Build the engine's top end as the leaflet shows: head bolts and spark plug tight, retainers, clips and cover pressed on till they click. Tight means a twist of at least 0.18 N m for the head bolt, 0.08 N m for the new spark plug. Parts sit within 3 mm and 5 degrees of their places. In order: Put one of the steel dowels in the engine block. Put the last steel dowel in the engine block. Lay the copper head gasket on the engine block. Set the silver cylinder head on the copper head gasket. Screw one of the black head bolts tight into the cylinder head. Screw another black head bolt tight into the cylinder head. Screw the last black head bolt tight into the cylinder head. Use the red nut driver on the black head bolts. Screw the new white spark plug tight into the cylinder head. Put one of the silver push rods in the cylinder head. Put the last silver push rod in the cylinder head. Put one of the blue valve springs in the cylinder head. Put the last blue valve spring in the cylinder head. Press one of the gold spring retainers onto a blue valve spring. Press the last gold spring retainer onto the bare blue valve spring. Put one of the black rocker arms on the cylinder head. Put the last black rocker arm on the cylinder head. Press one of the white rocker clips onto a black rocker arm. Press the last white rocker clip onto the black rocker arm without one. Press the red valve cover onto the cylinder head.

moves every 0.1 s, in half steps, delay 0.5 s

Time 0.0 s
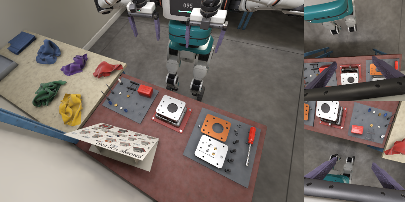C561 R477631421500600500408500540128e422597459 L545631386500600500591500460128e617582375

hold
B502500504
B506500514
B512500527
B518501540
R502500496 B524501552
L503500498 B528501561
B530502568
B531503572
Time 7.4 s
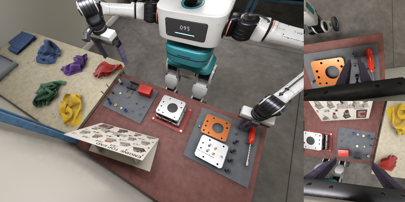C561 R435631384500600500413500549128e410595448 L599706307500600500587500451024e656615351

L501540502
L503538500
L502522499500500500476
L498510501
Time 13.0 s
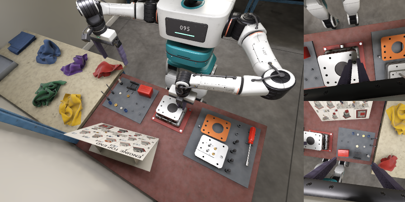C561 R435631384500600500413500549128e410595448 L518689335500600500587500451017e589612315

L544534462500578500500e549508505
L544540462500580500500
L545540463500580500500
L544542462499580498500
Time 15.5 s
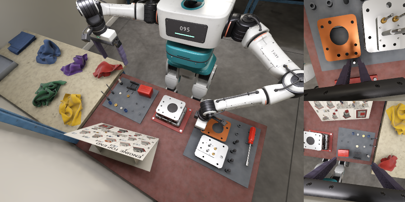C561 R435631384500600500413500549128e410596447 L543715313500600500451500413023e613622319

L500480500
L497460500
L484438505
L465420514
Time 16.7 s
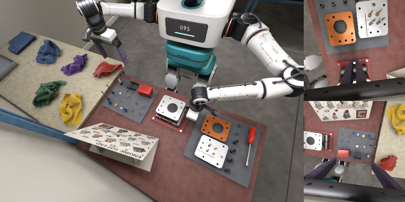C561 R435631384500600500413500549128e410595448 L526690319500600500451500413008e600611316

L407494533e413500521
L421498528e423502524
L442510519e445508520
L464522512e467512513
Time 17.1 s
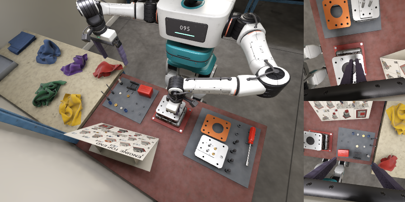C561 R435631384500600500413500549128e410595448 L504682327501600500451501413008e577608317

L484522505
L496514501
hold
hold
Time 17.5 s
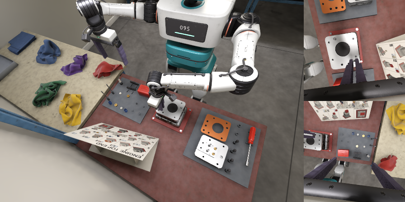C561 R435631384500600500413500549128e410595448 L487682334501600500451500413008e560608322

L500500500
hold
hold
L500502497
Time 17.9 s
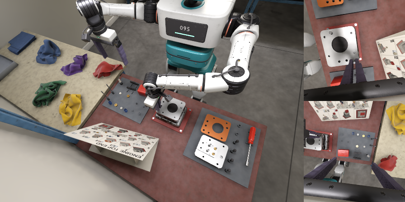C561 R435631384500600500413500549128e410595447 L485685334500600500451500413008e558610322

L500506497
L500510497
L500510500
L500510500
L500512500
L500512500
L500510500
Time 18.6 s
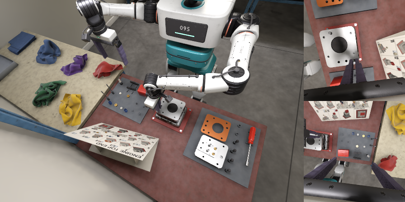C561 R435631384500600500413500549128e410595448 L485686334500600500451500413008e558611322

L500506500
hold
hold
L500500500500500500514
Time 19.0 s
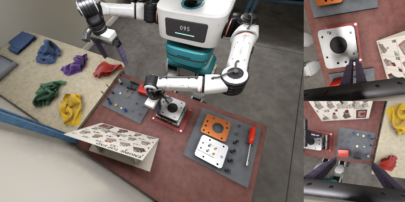C561 R435631384500600500413500549128e410595448 L485688334500600500451500413008e558612322

L500500500500500500509
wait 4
L500494500
L500480500
L518466497500508500540
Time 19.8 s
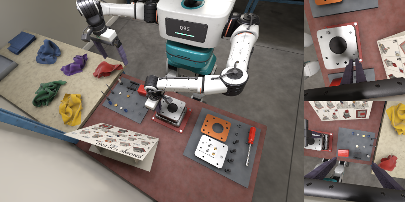C561 R435631384500600500413500549128e410595448 L485689334500600500451500413014e558613322

L549460488500524500540
L583470480500544500540e581478474
L608492473502562499540e607492472
L619508472502572499540e619504478
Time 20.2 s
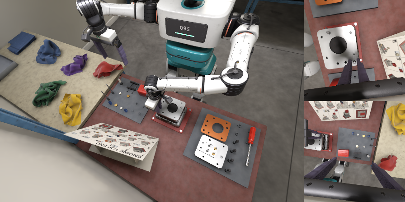C561 R435631384500600500413500549128e410595448 L484687334500600500451500413017e558612322

L623516470502576499525e622508488
L621526471500578497500e622514498
L619534472500578497500e614516509
L615544473500578497500e613520517
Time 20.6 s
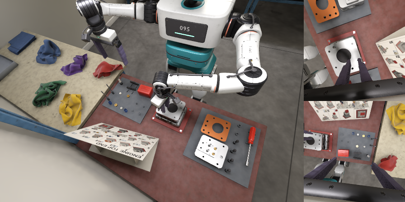C561 R435631384500600500413500549128e410595448 L498681331499600499431499427036e569608319

L611554474500578500500e608522526
L602558475500572500500e594518531
L590556479500562497500
L571552484499546498500
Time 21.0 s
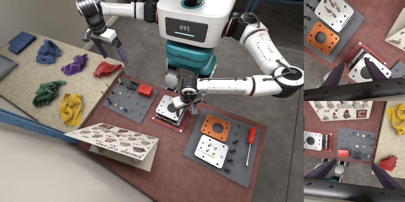C561 R435631384500600500413500549128e410595448 L528687323499600500401499484072e602611316

L546548491499526498500
L524538495500512500500
L508524497
L502510499
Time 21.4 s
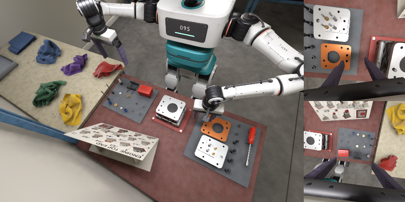C561 R435631384500600500413500549128e410595448 L550699318500600500407500537072e623615323

hold
hold
L499522498
L499542498
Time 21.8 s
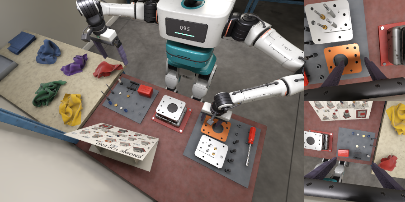C561 R435631384500600500413500549128e410595448 L557707316500600500413499549072e628618325

L500538500
L500522500
L500512500
hold
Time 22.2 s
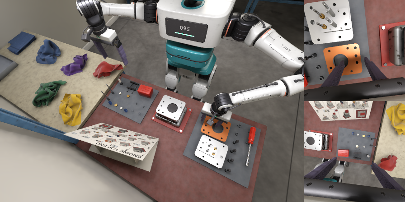C561 R435631384500600500413500549128e410595448 L556709316499600500413499549072e628619325

hold
L500498500500500500468
hold
hold
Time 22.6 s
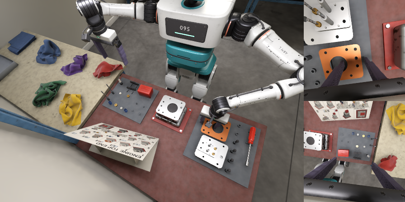C561 R435631384500600500413500549128e410595448 L556715316500600500413500549072e626621324

hold
hold
hold
L500498500
L500484500
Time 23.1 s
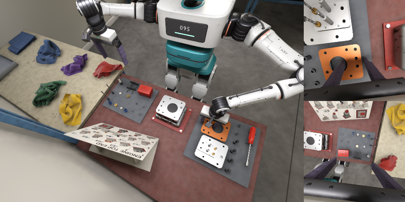C561 R435631384500600500413500549128e410595448 L556715316500600500413500549051e626621325

L500464500
L500440500
L500422500e507466502
L500408500
L497404502
L470418513
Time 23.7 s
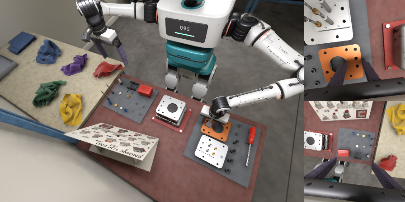C561 R435631384500600500413500549128e410595448 L556713316499600500413499549051e628620325

L441438525
L415466534
L402486539
L397496543e390486468
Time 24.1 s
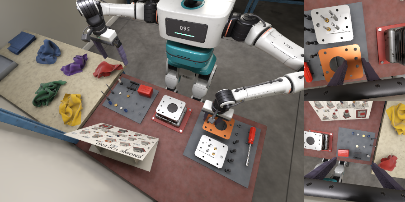C561 R435631384500600500413500549128e410595447 L556695316499600500413499549051e630613326

L397496543
L397496543
L397496543
L397496540
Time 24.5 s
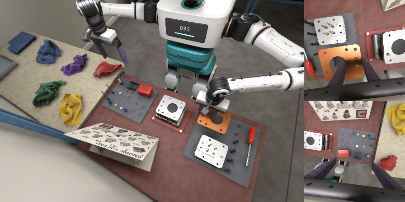C561 R435631384500600500413500549128e410595447 L542683322500600500413500549051e614610319

L402496539
L412498537e411496515
L426502531e423496518
L446512521
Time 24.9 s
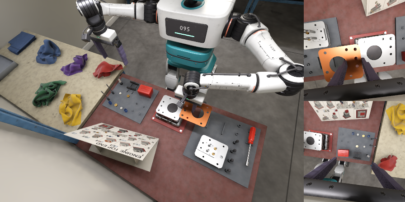C561 R435631384500600500413500549128e410595447 L519682332501600500413500549051e589608316

L465522514
L484520505
L496514501
hold
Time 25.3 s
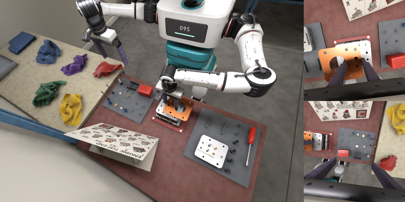C561 R435631384500600500413500549128e410595447 L499682340501600500413500549051e568608319

hold
hold
L500502500
L501504502
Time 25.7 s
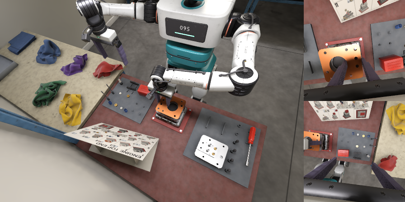C561 R435631384500600500413500549128e410595448 L492686343500600500413500549051e564610320

L501508502
L503510500
L500512500
L500512500
L500510500
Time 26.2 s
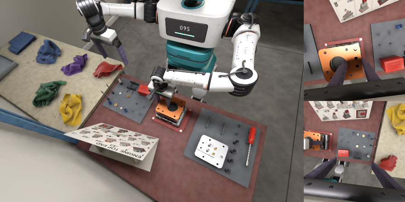C561 R435631384500600500413500549128e410595448 L492687343500600500413500549051e564611320

hold
hold
L500500500500498500515
hold
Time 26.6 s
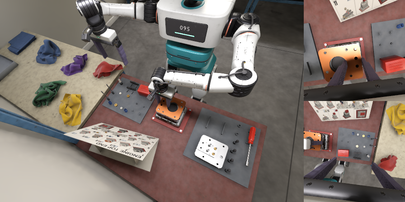C561 R435631384500600500413500549128e410595448 L493689343500600500413500549051e564612320

hold
hold
L500498500
L500484500
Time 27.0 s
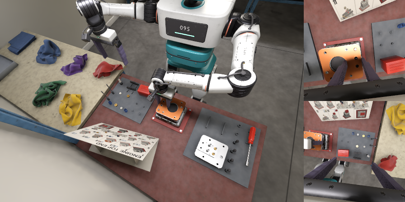C561 R435631384500600500413500549128e410595448 L493690343500600500413500549051e564612320

L504470495500498500516
L523462475500488500500
L547462449500474500500e556474485
L567478426500454500500e581484481
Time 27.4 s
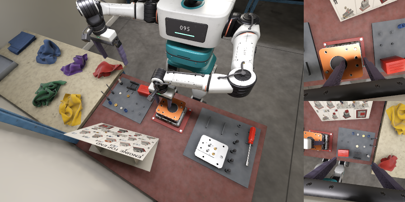C561 R435631384500600500413500549128e410595448 L493690343500600500412500548066e564612320

L580500414502438499500e591496484
L585510407502432499500
L584510406499432498500
L585510407499432498500
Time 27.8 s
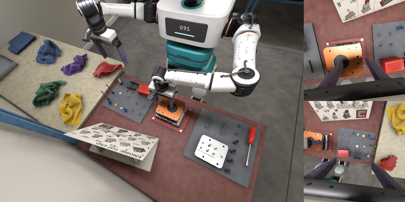C561 R435631384500600500413500549128e410595448 L496683339500600500409500542082e571608318

L585510407499432498500e574504504
L584510406499434498500e563500507
L584510406500434500500e557504509
L585510407500432500500e554506512
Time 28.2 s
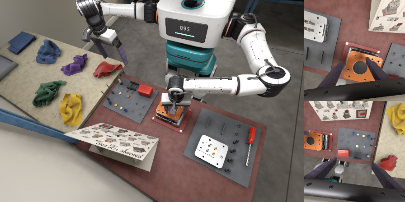C561 R435631384500600500413500549128e410595448 L513683320499600500400499497082e591608316

L584512409499436498500e540506510
L573522417499450498500e529510508
L560536434499464498500
L535550461499482498500
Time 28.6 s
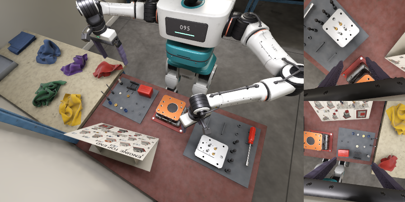C561 R435631384500600500413500549128e410595448 L532685299500600500415500448082e606610317

L512556486
L500546500
L498532501
L498516501
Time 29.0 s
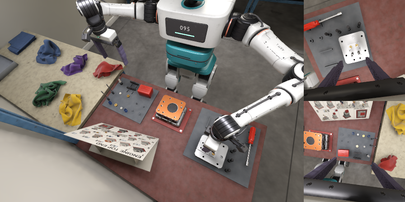C561 R435631384500600500413500549128e410595448 L547688282500600500442500418082e612611318

hold
hold
hold
L500518500
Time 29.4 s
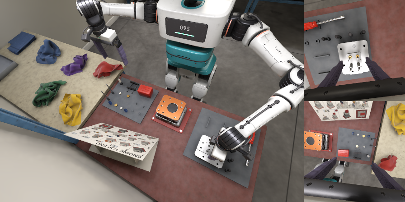C561 R435631384500600500413500549128e410595448 L552699277500600500449500414082e612616318

L500536500
L501536502
L498524501500500500460
L498512501500500500460
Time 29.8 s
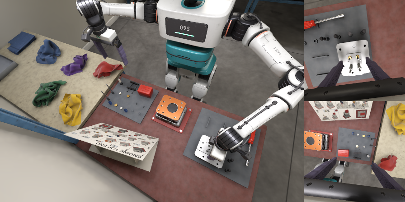C561 R435631384500600500413500549128e410595448 L552701277500600500449500414082e612617318

L501504502500500500460
hold
L502498499500500500475
hold
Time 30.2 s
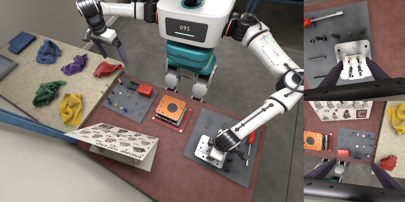C561 R435631384500600500413500549128e410595448 L552707277500600500449500414082e611620318

L500496500
L500482500
L500460500e504476499
L496426498
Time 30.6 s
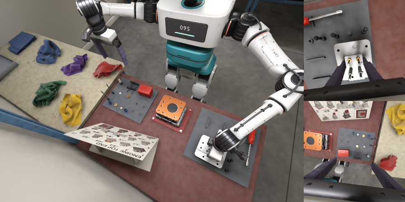C561 R435631384500600500413500549128e410595448 L552708277500600500449500414060e611620318

L492398503
L473396528
L452410556500498503500
L434430578e485470496
L424444588e470472493
L420454593500500500500e458476491
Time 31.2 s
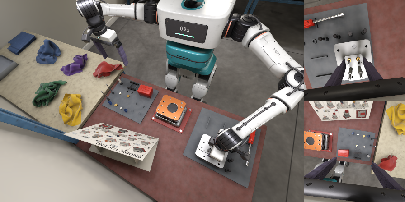C561 R435631384500600500413500549128e410596447 L552699277501600500449501414060e613614319

L423458594e448476492
L421464595e441480492
L420470596501500502500e432482494
L420478596e422484496
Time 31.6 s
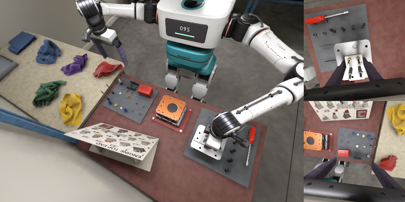C561 R435631384500600500413500549128e410595448 L541682290500600500450500413060e610608318

L421480595e420484500
L429482589500498500500e421486505
L437486576e430490508
L454502555501500502500e448500507
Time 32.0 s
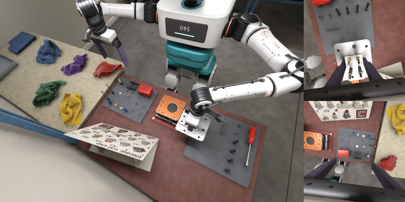C561 R435631384500600500413500549128e410595447 L524675311500600500450500413060e597604316

L469516536e468506504
L488516517e484506502
L496506505e497506500
L500500500
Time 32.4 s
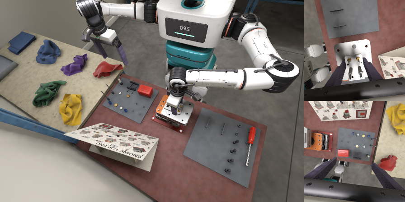C561 R435631384500600500413500549128e410595448 L508672331501600499452500413060e579601317

hold
hold
hold
L503494500
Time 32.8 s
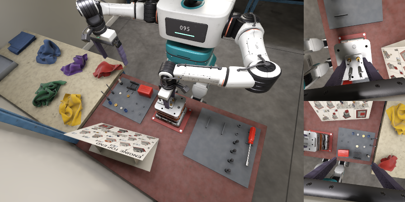C561 R435631384500600500413500549128e410595448 L502675338500600500451500413060e574602318

L503496500500502500500
L501498502
L501500502
L501502502
L501504502
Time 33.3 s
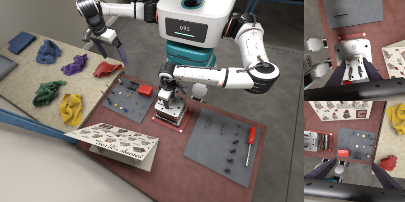C561 R435631384500600500413500549128e410595448 L502676338500600500451500413060e574603318

L500504500e500500500
L500502500e500500500
L500502500e500500500
L501502502e500500500
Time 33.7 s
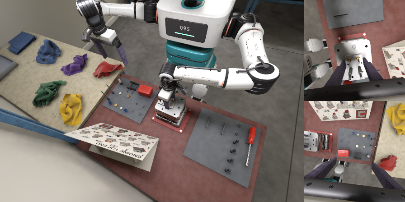C561 R435631384500600500413500549128e410595448 L502678338500600500451500413060e575604318

L501500502e500500500
hold
hold
L500494500
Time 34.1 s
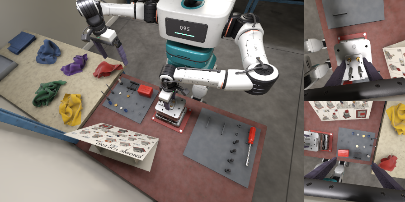C561 R435631384500600500413500549128e410595448 L502680338500600500451500413060e574605318

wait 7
L500500500500500500514
hold
hold
hold
L501500502
